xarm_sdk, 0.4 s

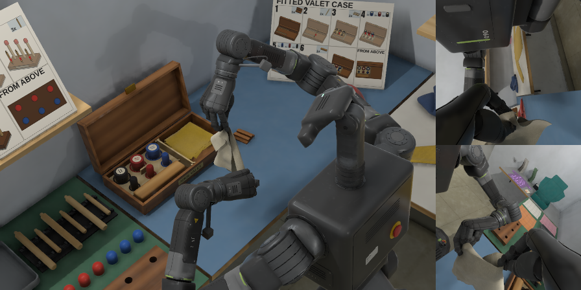R 425 4 326, 0 0 -100, -26 97 0, 0, tips 14 48 124, 26 47 125, 7 51 128, -10 43 56, -22 41 51. L 331 15 170, 39 -71 -58, 78 59 -19, 0, tips 13 -39 124, 20 -50 125, 6 -48 126, -10 -43 56, -22 -41 51. Base. Camera -484 926 1496, 51 -51 -69, -73 -68 -5
right.set_servo_cartesian([424.8, 3.7, 326.0, 179.9, -0.2, -165.1])
right.set_gripper_position(0)
right.move_thumb(13.6, 48.4, 124.0)
right.move_index(25.6, 47.2, 124.7)
right.move_middle(6.8, 51.1, 127.8)
right.move_ring(-10.0, 43.3, 55.9)
right.move_little(-21.7, 41.4, 51.1)
left.set_servo_cartesian([330.9, 15.4, 170.4, -161.5, 52.4, 141.8])
left.set_gripper_position(0)
left.move_thumb(13.2, -38.6, 124.3)
left.move_index(20.5, -49.6, 125.4)
left.move_middle(6.4, -47.7, 125.8)
left.move_ring(-10.1, -42.7, 55.6)
left.move_little(-21.9, -41.4, 50.7)
base.move(0.0, 0.0, 0.0)

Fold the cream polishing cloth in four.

right.set_servo_cartesian([444.1, 17.0, 303.6, 180.1, 0.0, -167.9])
right.set_gripper_position(1)
right.move_thumb(18.5, 75.5, 110.0)
right.move_index(18.5, 33.8, 118.6)
right.move_middle(4.0, 33.2, 116.9)
right.move_ring(-10.1, 43.6, 55.6)
right.move_little(-21.1, 40.6, 51.8)
left.set_servo_cartesian([322.7, 27.6, 169.0, -161.8, 40.0, 149.5])
left.move_thumb(18.9, -68.2, 110.8)
left.move_index(18.5, -33.6, 118.4)
left.move_middle(4.2, -33.6, 117.0)
left.move_ring(-10.4, -42.7, 55.6)
left.move_little(-21.5, -41.4, 50.7)
base.move(-0.1, 0.0, 0.0)
